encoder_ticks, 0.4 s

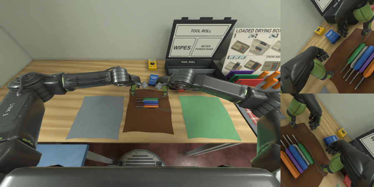R joints 69 47 -79 116 -133 67 -129, 482 -124 34, 1 0 -100, 93 37 1, 50, tips 15 15 124, 21 80 126, 4 78 125, -12 79 122, -28 81 109. L joints 79 31 -90 109 46 -68 64, 489 29 33, 0 -1 -100, -93 37 -1, 49, tips 15 -15 124, 21 -80 126, 4 -79 125, -13 -79 122, -27 -79 109. Torso joints 343. Base. Head 0 52. Camera 98 0 504, 61 0 -79, 0 -100 0
2835,2585,1152,3370,536,2812,581,50,15,15,124,21,80,126,4,78,125,-12,79,122,-28,81,109,2942,2403,1023,3290,2569,1275,2772,49,15,-15,124,21,-80,126,4,-79,125,-13,-79,122,-27,-79,109,343,0,0,2048,2049,2641

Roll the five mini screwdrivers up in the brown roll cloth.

2828,2584,1149,3367,528,2807,583,38,15,21,124,21,73,125,4,74,125,-12,75,122,-28,77,109,2936,2403,1021,3287,2562,1279,2772,40,15,-23,123,21,-74,125,4,-74,125,-13,-74,122,-27,-76,109,343,0,0,2048,2050,2641
